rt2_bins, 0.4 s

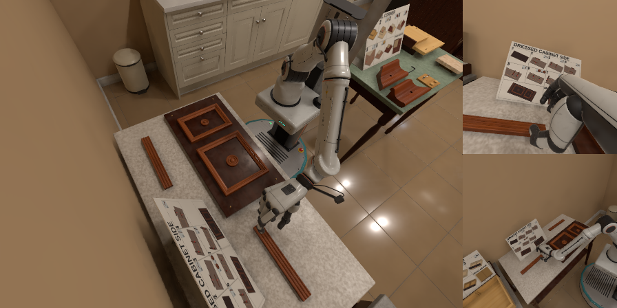R 649 451 90, 47 25 -85, 85 -37 36, 39, tips 21 25 168, 21 108 169, 9 62 105, -14 57 94, -30 56 84. Base. Camera 907 449 873, -38 -35 -86, -76 64 7

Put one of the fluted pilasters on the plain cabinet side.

0 144 183 119 99 158 141 183 128 128 128 128 128 128 128 128 128 128 128 128 128 128 128 128 128 128
